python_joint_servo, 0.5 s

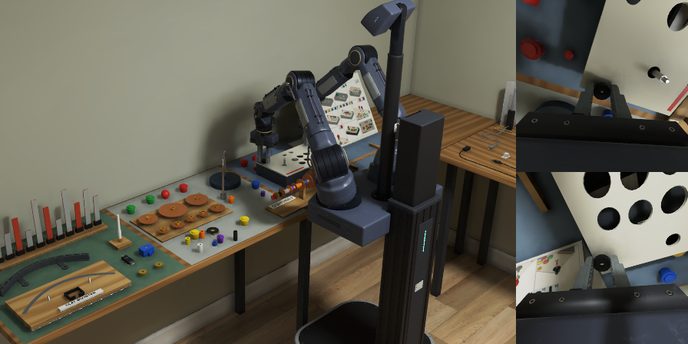R joints -8 47 -16 88 -16 39 24, 560 -235 80, 13 -4 -99, 26 96 0, 25. L joints -34 64 -29 72 9 54 118, 561 38 80, -1 0 -100, -96 -26 1, 26. Torso joints 540. Base. Camera -1454 1953 1372, 66 -61 -44, -68 -73 0
right.servo_j([-0.144, 0.824, -0.281, 1.528, -0.286, 0.676, 0.421])
right.gripper.move(0.025)
left.servo_j([-0.586, 1.116, -0.513, 1.261, 0.161, 0.945, 2.052])
left.gripper.move(0.026)
torso.move(0.540)
base.move(0.000, 0.000, 0.000)

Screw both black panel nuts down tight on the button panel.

right.servo_j([-0.126, 0.838, -0.262, 1.489, -0.268, 0.735, 0.400])
right.gripper.move(0.035)
left.servo_j([-0.584, 1.118, -0.513, 1.260, 0.161, 0.943, 2.051])
left.gripper.move(0.018)
